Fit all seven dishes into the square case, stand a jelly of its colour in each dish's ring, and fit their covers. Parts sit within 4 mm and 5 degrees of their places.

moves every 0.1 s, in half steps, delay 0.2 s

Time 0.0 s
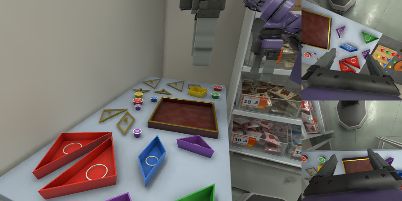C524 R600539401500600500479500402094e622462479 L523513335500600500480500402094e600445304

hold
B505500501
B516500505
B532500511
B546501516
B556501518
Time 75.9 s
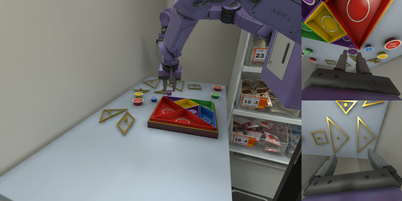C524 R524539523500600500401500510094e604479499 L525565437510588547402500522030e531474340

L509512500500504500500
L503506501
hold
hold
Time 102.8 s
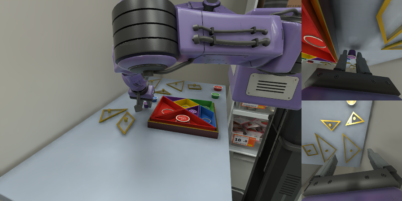C524 R498539509500600500401500510094e581474512 L495579424517578560404500527030e496501315

L499520498501500497500e499520503
L499518498
L500512500
L500506500
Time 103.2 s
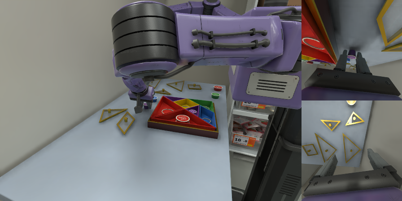C524 R498539509500600500401500510094e581474512 L495581424517578560404500527030e496504315

hold
L500502500500500500511
hold
hold
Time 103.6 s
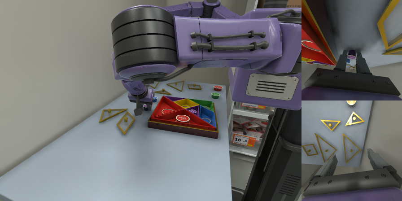C524 R498539509500600500401500510094e581474512 L495583424517578561404501527030e496505316

hold
L500498500498500501500
L501494502496500502500
L503490505493500504500
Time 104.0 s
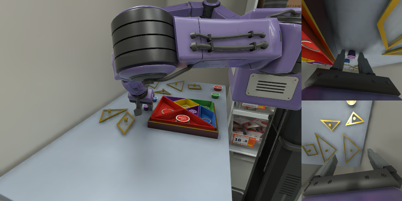C524 R498539509500600500401500510094e581474512 L495583424518578561404501527041e496505316

L503488510488500504500
L502484513485500505500
L502482513482500504500
L504482512482500504500
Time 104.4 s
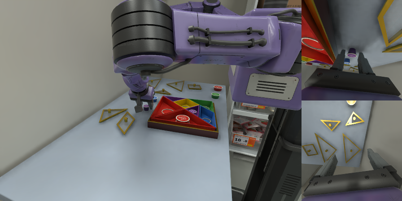C524 R498539509500600500401500510094e581474512 L495581425516581557404500527041e496502318

L503486510485500505500
L502488508488500504500
L500492504493500504500
hold
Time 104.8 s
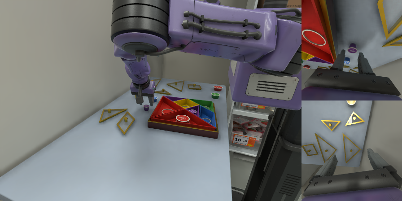C524 R498539509500600500401500510094e581474512 L496579427514586549404500527041e495496324

L502500499498500501500
L502500499
hold
hold
L500508500
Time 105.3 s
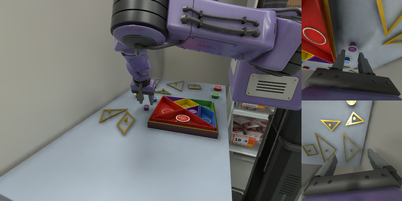C524 R498539509500600500401500510094e581474512 L496578428513588547404500527041e495494327

L502514499
L502516499
L500510500
hold
hold
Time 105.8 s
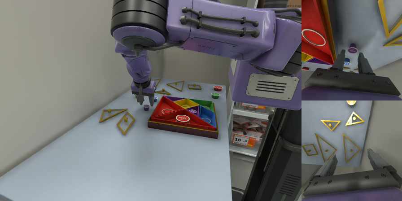C524 R498539509500600500401500510094e581474512 L496580428513588546404500527041e494494327

hold
L500500500500500500486
hold
hold
hold
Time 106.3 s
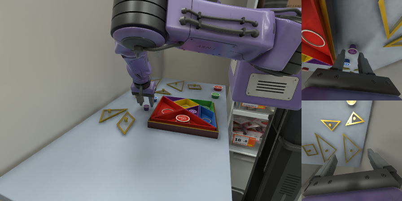C524 R498539509500600500401500510094e581474512 L496580428513588547404500527033e494494327

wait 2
L500486500
L503470501e503490492
L513438505e506476486
L531418509
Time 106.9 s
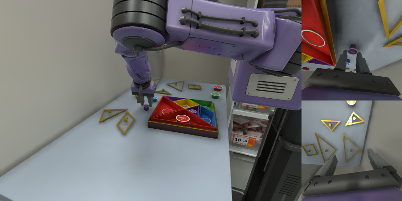C524 R498539509500600500401500510094e581474512 L496579428513588546404500527030e494494327

L563422520
L597442528
L619470537
L624490539499502498500e510452569
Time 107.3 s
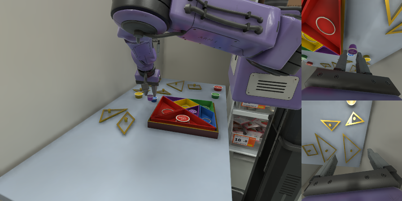C524 R498539509500600500401500510094e581474512 L502567430513588547404500527030e496488326

L613506535e509466572
L594514527e508478565
L563518518
L536518509
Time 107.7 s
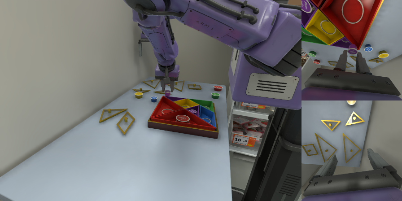C524 R498539510500600500401500510094e581474512 L523565436513588546404500528030e497479337

L515514504
L505510502
hold
hold
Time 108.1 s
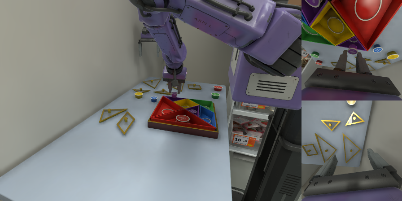C524 R498539509500600500401500510094e581474512 L529568438514588546404500528030e498478344

hold
L500510500501502502500
L502520499
L502534499
L502542499
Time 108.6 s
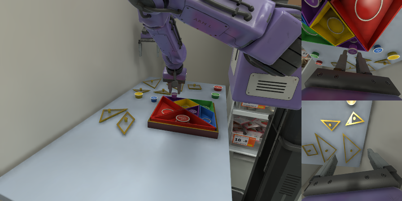C524 R498539509500600500401500510094e581474512 L529568438514588546404500528030e498478344

L500538500
L500528500
L500514500
L500506500500500500503
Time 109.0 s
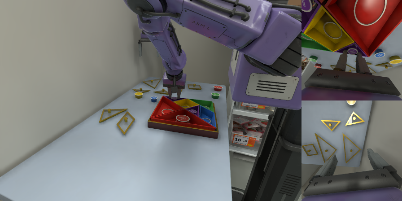C524 R498539509500600500401500510094e581474512 L529574438514588546404500529030e498480347

hold
hold
hold
hold
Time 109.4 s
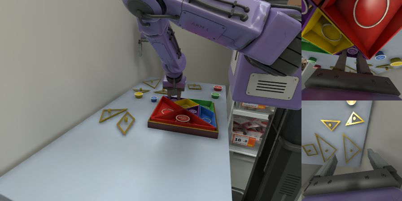C524 R498539509500600500401500510094e581474512 L529577438514588546404500529032e497481348

L499498498500500500503
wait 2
L502496499
L502494499
hold
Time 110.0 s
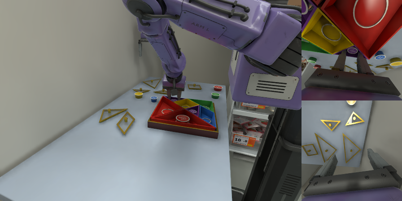C524 R498539509500600500401500510094e581474512 L529577438514588546404500529035e497481348

hold
hold
L500484500e500496491
L495466503e503490487
L472448516493498504500e507478492
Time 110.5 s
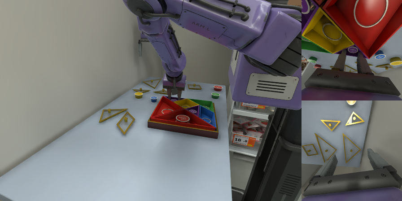C524 R498539509500600500401500510094e581474512 L529576438514588546404500529035e497481347

L444444530483496506500e508482512
L412458548472494507500e507498541
L390478561464494509500e508512570
L375494568460494509500e512526597
